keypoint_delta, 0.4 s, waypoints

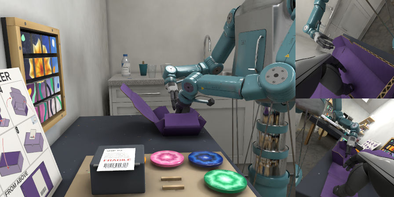R 140 276 1214, 12 96 -26, -15 -24 -96, 61, tips 15 9 124, 21 84 125, 4 84 125. L 118 305 994, -29 96 0, 2 0 -100, 25, tips 14 -19 124, 15 -75 125, 6 -44 75. Base. Camera 322, 0 18 98, 100 2 0

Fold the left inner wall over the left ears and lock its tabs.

R474493517548488458507473465t500500500i500500500m500500500 L501512498504501492503502506t509503501i500494501m500500500 B500500500
